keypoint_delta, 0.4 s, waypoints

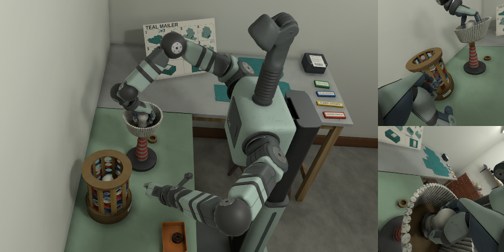R -69 1117 1132, -1 100 -2, 92 2 39, 36, tips 12 16 104, 17 64 105, 2 64 106, -10 57 102. L 21 1158 813, 16 89 42, 94 0 -35, 31, tips 13 -10 91, 13 -70 91, 5 -36 62, -8 -34 55. Base. Camera 1368, 8 70 71, 99 -11 0

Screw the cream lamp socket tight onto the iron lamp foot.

R500500498529500451471501550t500491500i500510500m501509500r500515500 L500500500505500498496500501t500501500i500500500m500500500r500500499 B500500500
